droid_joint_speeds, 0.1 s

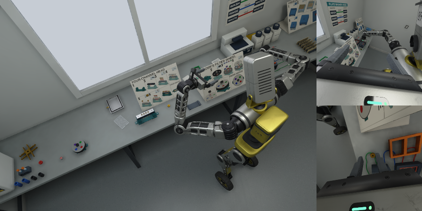R joints 41 87 -54 91 -85 75 -78, 364 -501 121, 3 12 -99, 98 -19 0, 36. L joints 71 38 -15 109 -56 82 -11, 345 97 559, -5 -97 -25, -100 5 3, 110. Torso joints 457. Base. Camera -251 768 1629, 50 -23 -83, -61 -78 -15

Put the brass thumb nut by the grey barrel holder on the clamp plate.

[-0.10, -0.25, -0.09, -0.34, -0.35, -0.11, -0.72, 0.67, 0.00, 0.00, 0.00, 0.00, 0.00, 0.00, 0.00, 0.00, 0.000, 0.000, 0.000, 0.00]
